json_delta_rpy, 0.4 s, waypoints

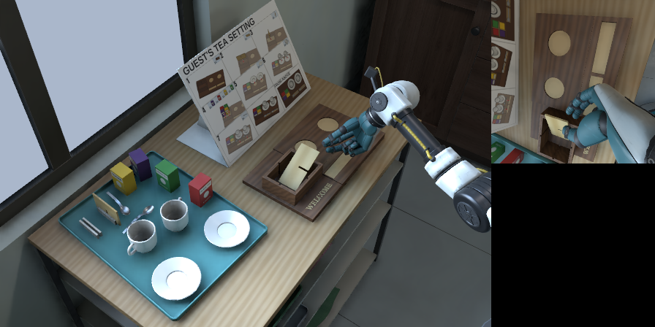R 702 -338 97, 51 76 -40, 6 -49 -87, 20, tips 16 30 125, 24 64 125, 6 64 125, -10 40 66, -22 39 59. Base. Camera 177 518 1061, 48 -50 -72, -73 -68 -1

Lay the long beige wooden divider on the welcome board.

{"arm": {"position": {"x": 19.5, "y": 27.2, "z": -21.2}, "rotation": {"roll": 0.4, "pitch": 0.5, "yaw": 0.0}, "thumb": {"thumb_x": 0.0, "thumb_y": -0.1, "thumb_z": 0.0}, "index": {"index_x": -0.3, "index_y": 0.5, "index_z": 0.2}, "middle": {"middle_x": -0.3, "middle_y": 0.2, "middle_z": 0.2}, "ring": {"ring_x": -0.1, "ring_y": 0.4, "ring_z": -0.2}, "little": {"little_x": 0.2, "little_y": -0.1, "little_z": -0.1}}, "base": {"forward": -0.2, "left": -0.3, "turn_left": 0.0}}
